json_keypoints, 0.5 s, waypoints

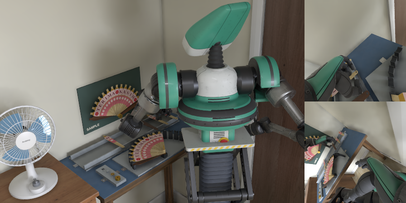R 180 -84 108, -17 96 -23, 85 2 -53, 96, tips 15 -12 123, 21 106 124, 4 106 125, -13 107 122, -28 104 102. L 473 202 76, -2 0 -100, -55 84 1, 18, tips 17 -24 107, 17 -70 107, 7 -43 74, -10 -40 66, -21 -39 59. Base. Camera -1293 283 1015, 91 -1 -42, -4 -100 -6
{"right": {"points": [200.4, -199.5, 135.7, 131.1, -85.7, 138.3, 229.8, -83.3, 77.3], "thumb": [14.9, -12.1, 123.1], "index": [21.1, 105.7, 124.2], "middle": [3.9, 106.4, 125.3], "ring": [-12.5, 106.7, 121.6], "little": [-28.2, 104.4, 102.2]}, "left": {"points": [476.2, 202.3, 196.4, 463.0, 217.8, 76.7, 483.8, 185.8, 76.3], "thumb": [16.6, -23.6, 106.7], "index": [17.0, -70.2, 107.4], "middle": [6.5, -43.1, 74.0], "ring": [-10.1, -40.1, 65.7], "little": [-21.0, -38.9, 59.2]}, "base": [0.0, 0.0, 0.000]}

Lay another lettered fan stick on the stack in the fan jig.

{"right": {"points": [200.7, -199.5, 135.8, 131.1, -85.9, 138.2, 229.8, -83.3, 77.3], "index": [21.1, 105.6, 124.2], "ring": [-12.6, 106.7, 121.6]}, "left": {"points": [551.4, 215.6, 161.8, 537.3, 228.9, 41.8, 562.4, 199.9, 41.8], "thumb": [16.6, -23.1, 106.7], "index": [16.7, -70.4, 107.2], "middle": [6.5, -43.2, 74.1], "ring": [-10.2, -40.1, 65.9], "little": [-21.3, -39.4, 58.4]}, "base": [-0.1, 0.0, 0.000]}
